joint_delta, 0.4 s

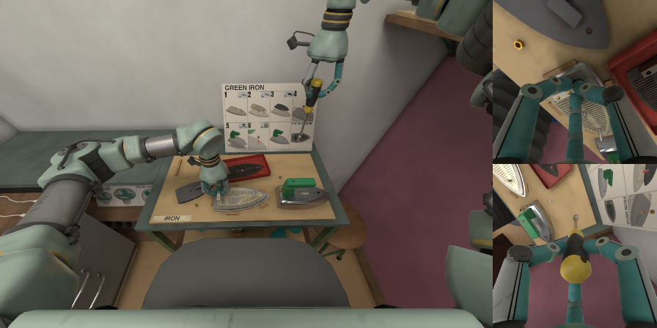R joints 124 21 -117 59 -96 117 -136, 594 -204 336, 0 0 -100, 61 -79 0, 25, tips 0 -20 144, 18 10 144, -17 10 144. L joints 75 31 -82 110 -135 113 44, 433 99 46, -7 -5 -100, 100 3 -7, 4, tips 0 5 145, 12 -6 145, -10 -5 146. Torso joints 387. Base. Camera 106 0 560, 67 0 -75, 0 -100 0

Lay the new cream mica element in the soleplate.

R500500500500500500500485t499520489i463484471m538485471 L492500497496495492500501t500499500i476504486m525504485 B500500500
